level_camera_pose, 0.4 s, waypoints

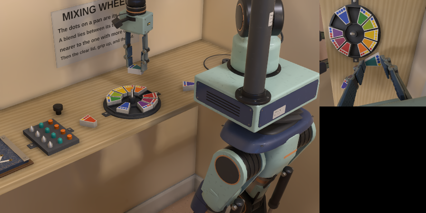R -75 758 1583, -1 100 1, -86 -2 52, 46. Base. Camera 861, 0 51 86, 100 -1 0
R481690646499600501414498552046 B500500500

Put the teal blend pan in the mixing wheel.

R471690623499600500404499471041
